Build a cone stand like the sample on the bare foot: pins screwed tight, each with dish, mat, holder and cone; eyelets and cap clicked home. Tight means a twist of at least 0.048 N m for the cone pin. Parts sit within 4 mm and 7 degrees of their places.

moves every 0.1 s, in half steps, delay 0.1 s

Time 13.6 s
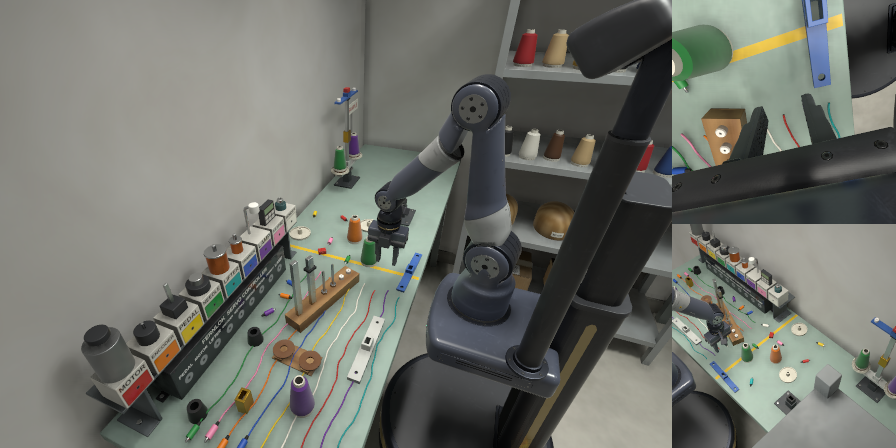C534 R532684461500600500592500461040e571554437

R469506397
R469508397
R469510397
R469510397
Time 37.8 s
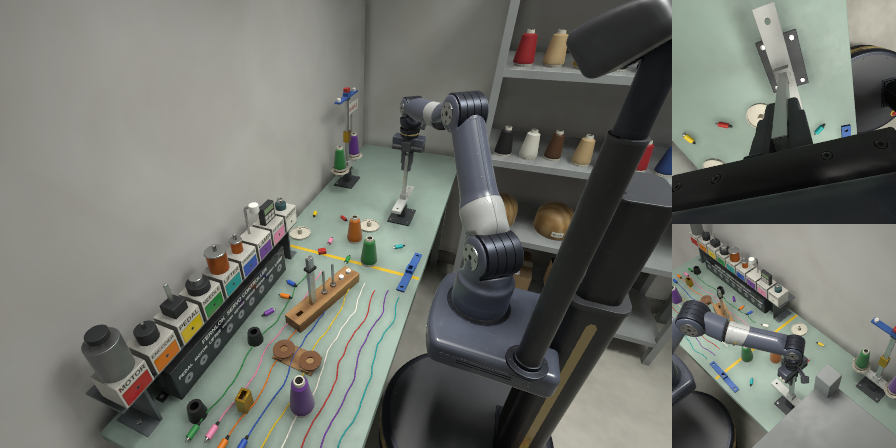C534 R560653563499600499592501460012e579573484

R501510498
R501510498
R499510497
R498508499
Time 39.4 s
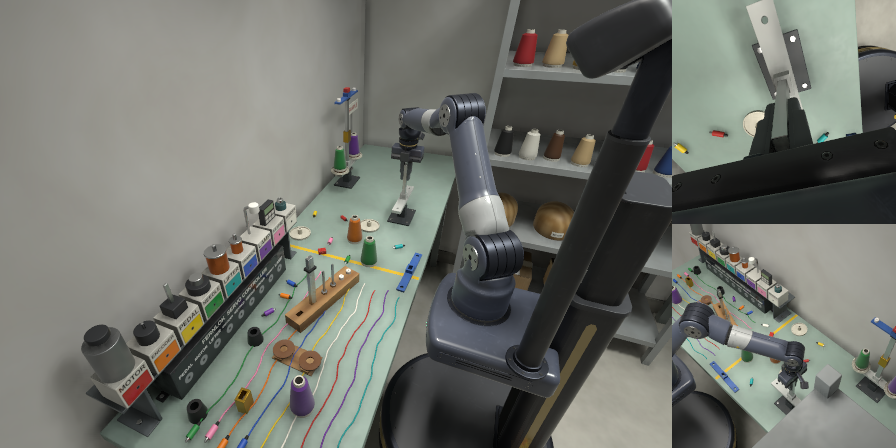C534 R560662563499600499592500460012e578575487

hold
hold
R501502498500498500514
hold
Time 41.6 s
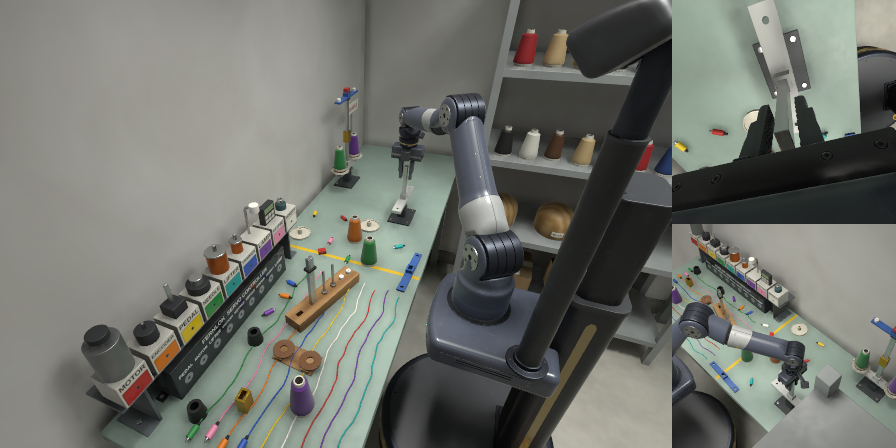C534 R560660563499600499592501461026e579574486

R490428483500506500500
R478436463500512500500
R461460437500528500500
R447486418500546500500
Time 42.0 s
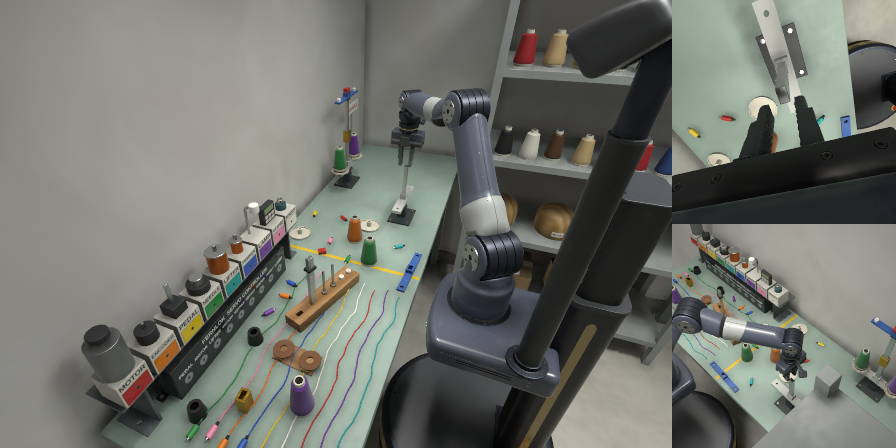C534 R558645559499600499590501457026e579570480

R443502412500562500500
R447508413500570500500
R449512419498574499500
R450514421498574499500
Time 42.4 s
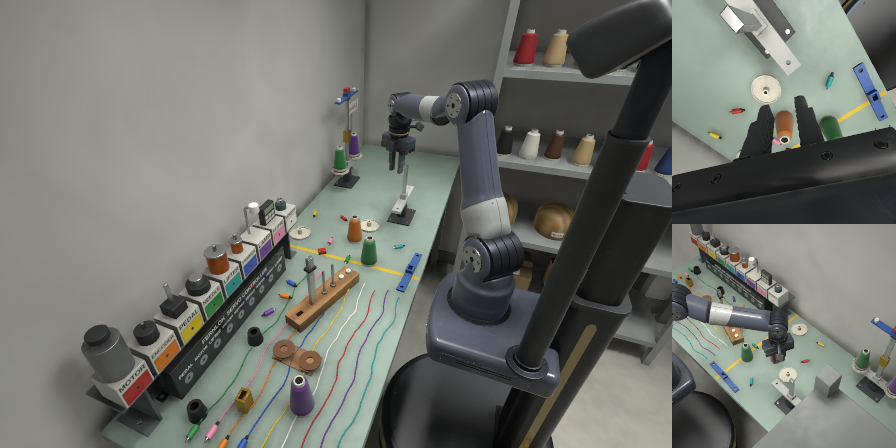C534 R546644541499600500564500423026e577562467

R451516424500574500500
R452516422500576500500
R452518422500576500500
R451518424500574500500
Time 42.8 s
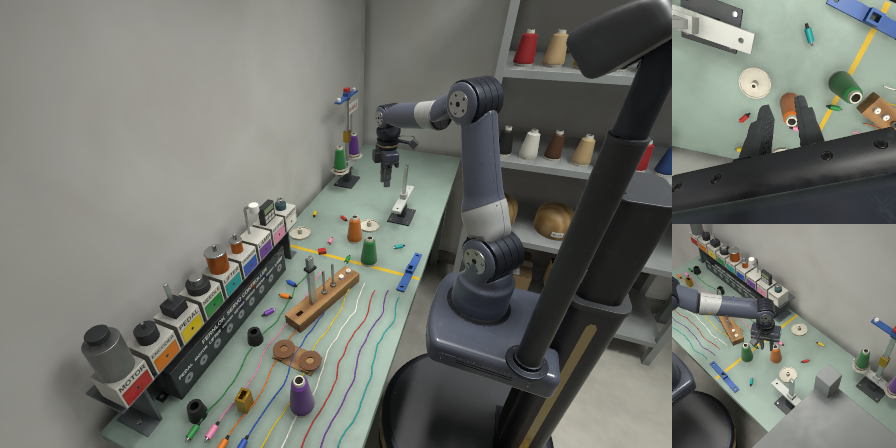C534 R535648524499600500513500401026e575558457

R451518424499574502500
R452520422497576501500
R453520425497574501500
R450522426500574500500
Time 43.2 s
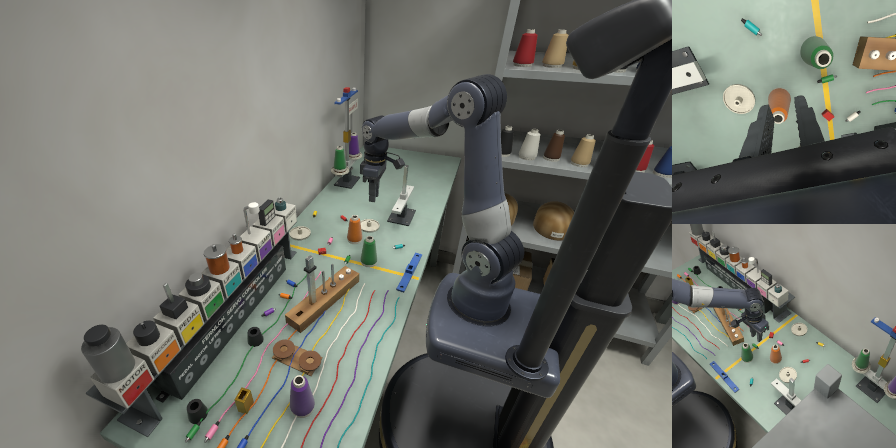C534 R525652508499600499458499409026e573556450

R451522424500576500500
R453522425499576502500
R453522425499576502500
R451522424500574500500
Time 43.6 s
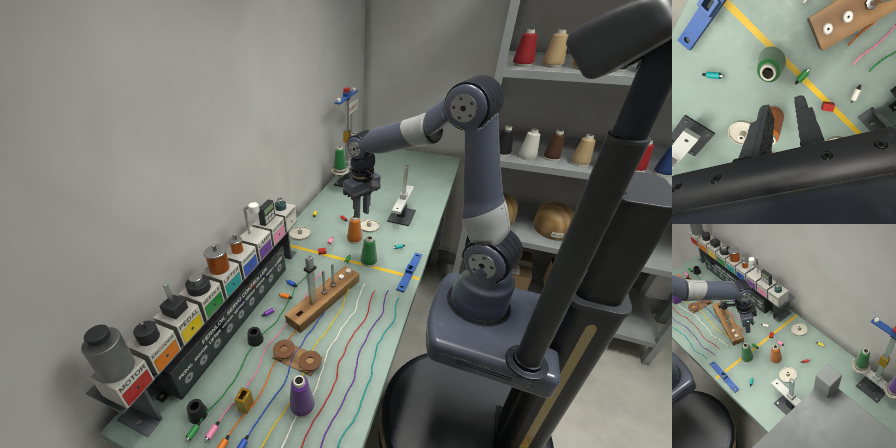C534 R514657491499600500416499445026e570556445

R452522426500574500500
R453524425497576501500
R455524425499574502500
R453524425499574502500
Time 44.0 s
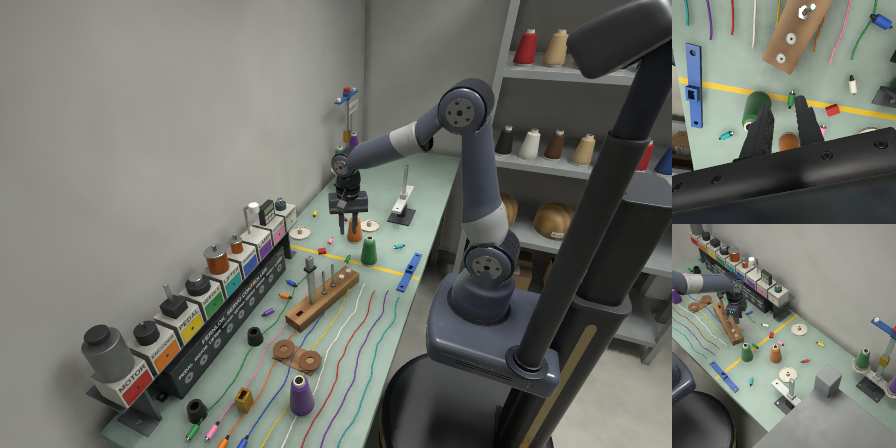C534 R503662475500600499400500499026e565556441

R452522426499574502500
R452522426499576502500
R456520432500568500500
R460520438498562499500
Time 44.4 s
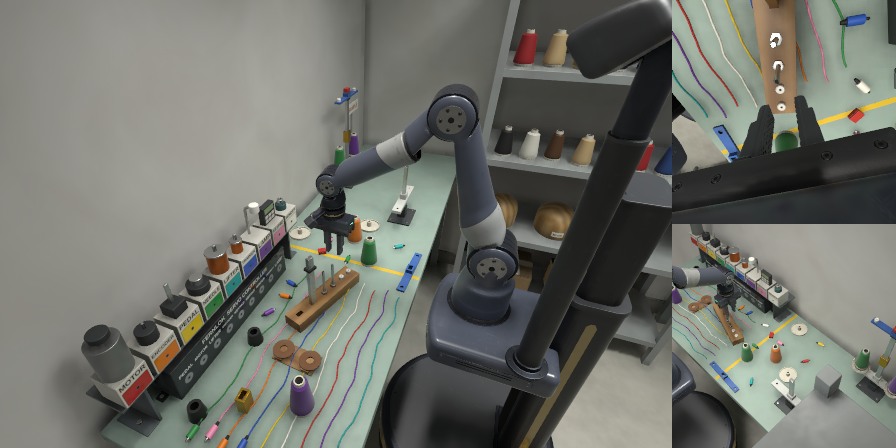C534 R493668458500600500414500552026e558559438

R471514454499548502500
R482508471499530502500
R492504488499514502500
R499502497
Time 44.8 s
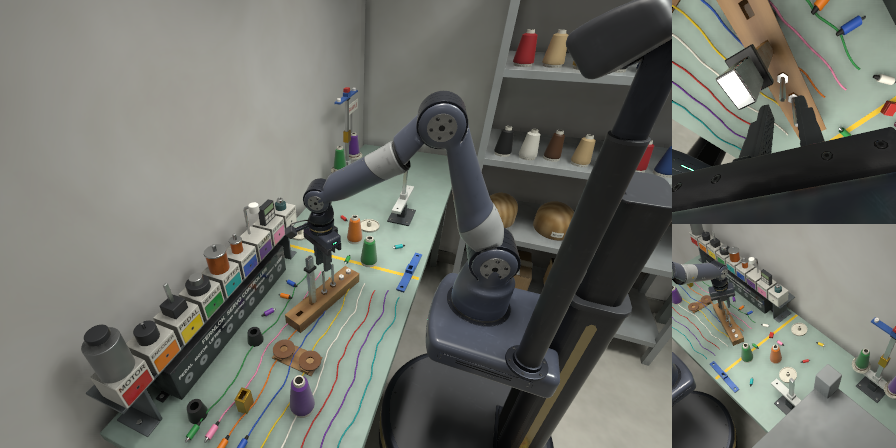C534 R486671447500600500439500579026e551561435

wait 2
R502498501
hold
R504498502
R503498503
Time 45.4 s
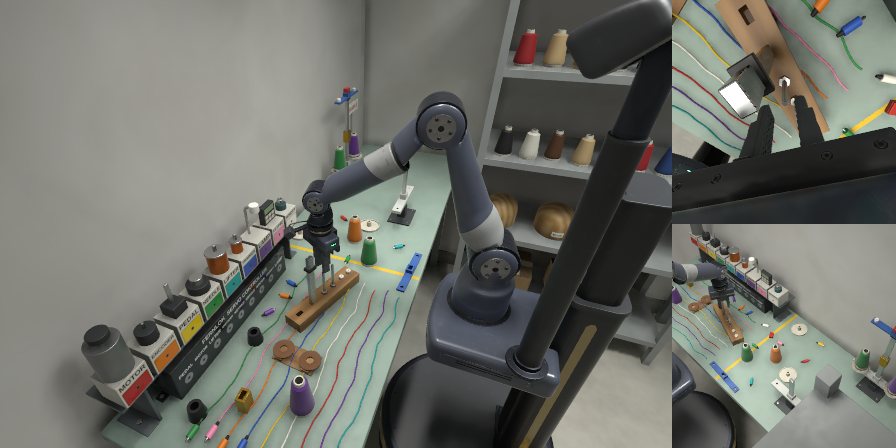C534 R486671447500600500440500580026e552561435

hold
hold
R502500501
hold
R502512501
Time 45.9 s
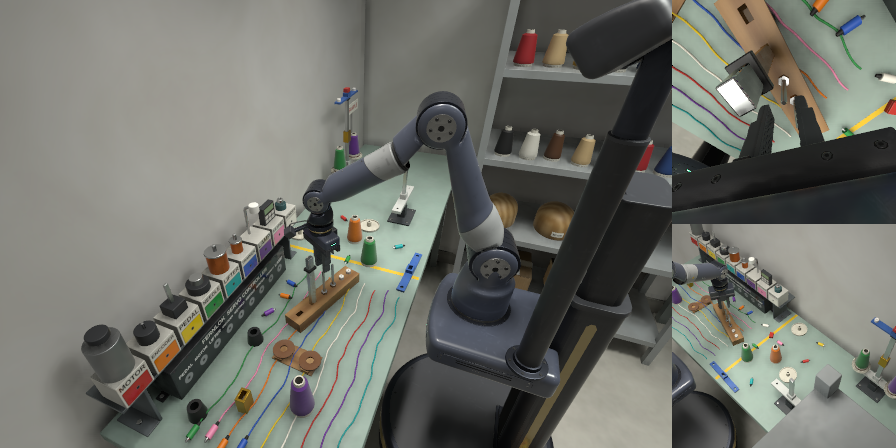C534 R486671448500600499440500580026e552561435

R502534501
R501544503
R501540503
R504528502
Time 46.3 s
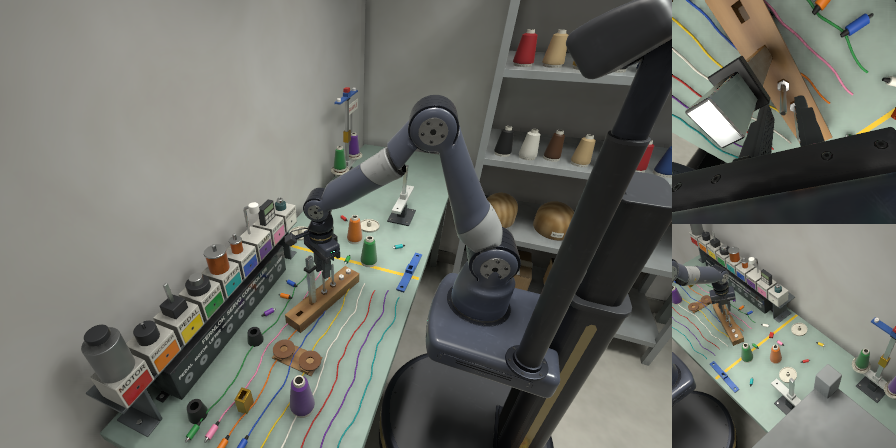C534 R486678448500600500440500580026e548563435

hold
hold
R500498500
R500500500500500500474
hold
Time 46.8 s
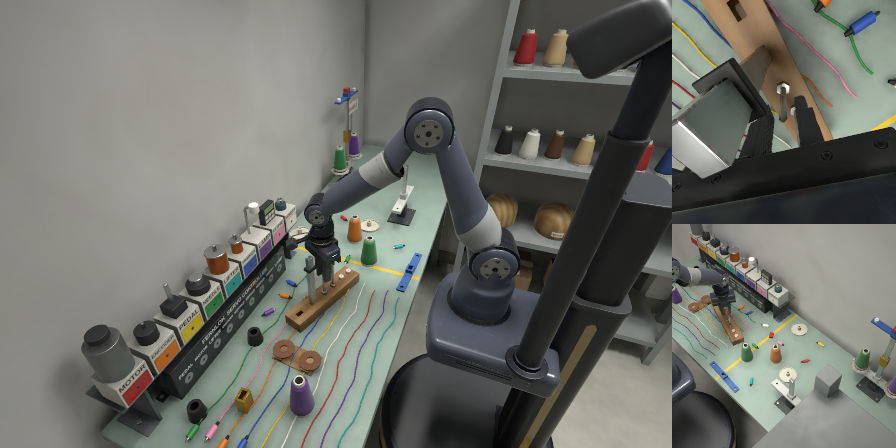C534 R486681448500600500440500580025e546564436

hold
hold
hold
hold
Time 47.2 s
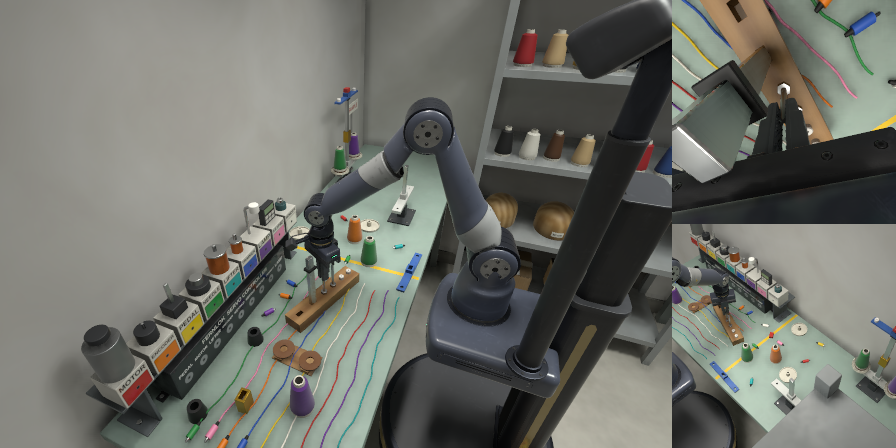C534 R486681448500600500440500580007e546564436

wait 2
R502480501
R501460507500498500500
R498448532500492500500
R497448559500486500500
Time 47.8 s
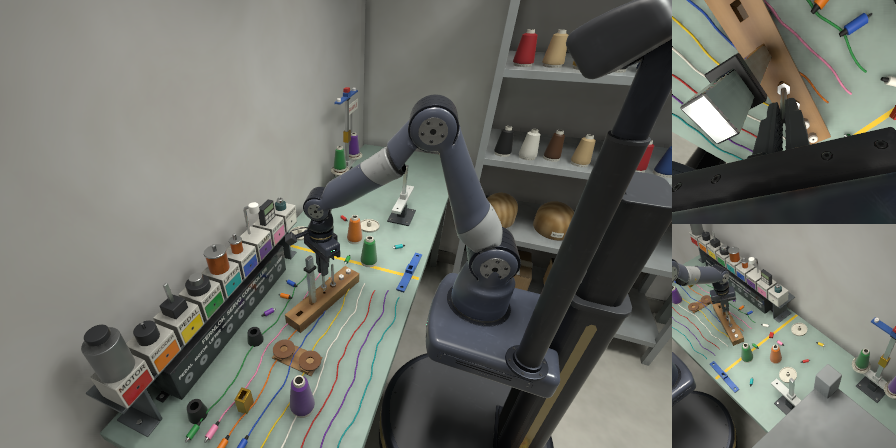C534 R486676449500600499439500579007e548563436

R498450585500472500500
R503460598500456500500
R507468604500442500500
R511472604500434500500
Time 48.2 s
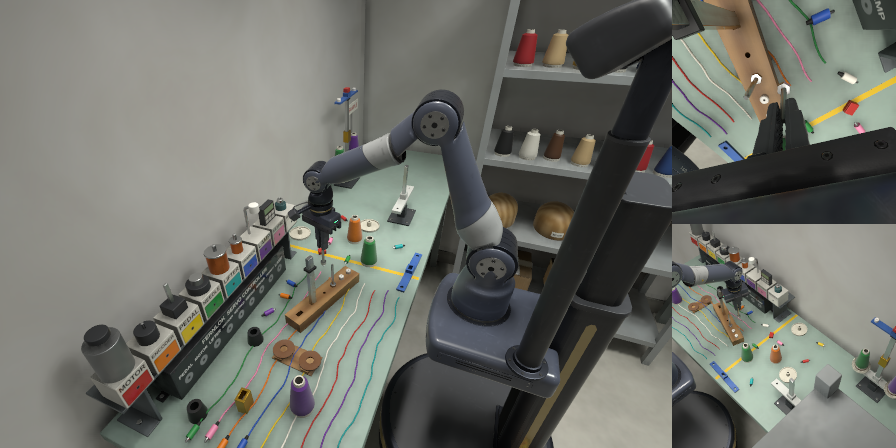C534 R486666468499600499420500560007e552562441

R515474601502430501500
R521476602502428501500
R526478601500426500500
R529480598500426500500
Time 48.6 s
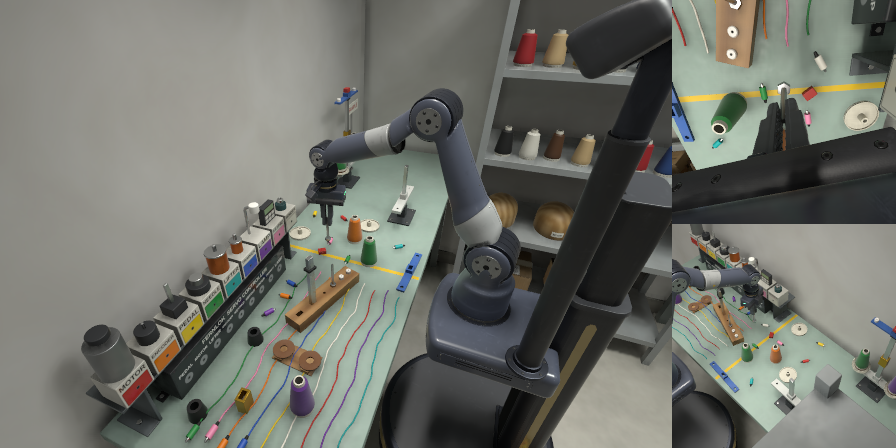C534 R489661491499600499401499511007e553563450

R533482598502426501500
R539482600502424501500
R542484597501424498500
R546484592501426498500
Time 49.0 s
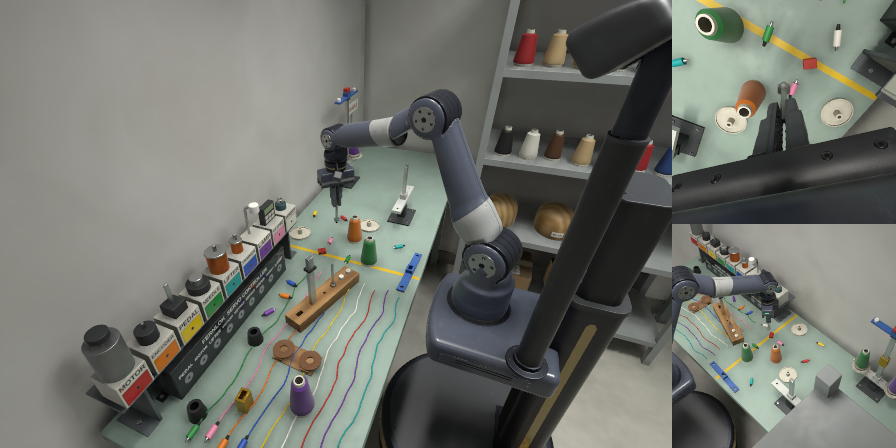C534 R496657512499600498410498457007e555566459

R552486590502426501500
R554486589502426501500
R558488586500426500500
R562488586500426500500
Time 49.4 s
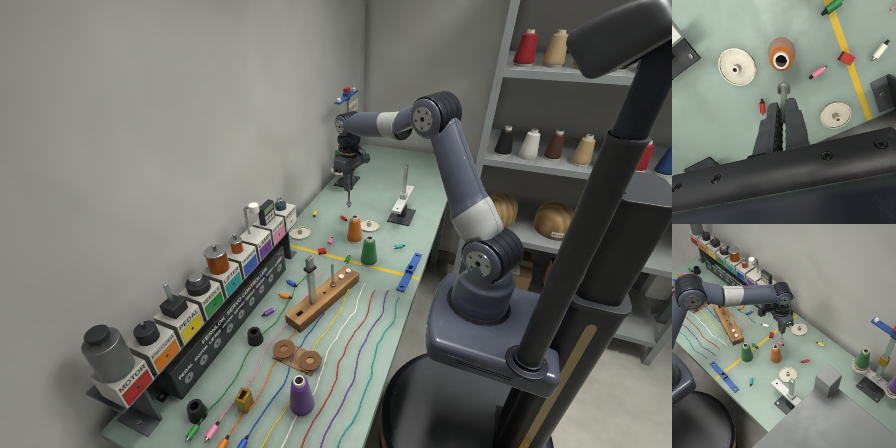C534 R507654532499600499447499415007e557569469

R566490581500426500500
R571492579502424501500
R573494575502426501500
R576494572501426498500
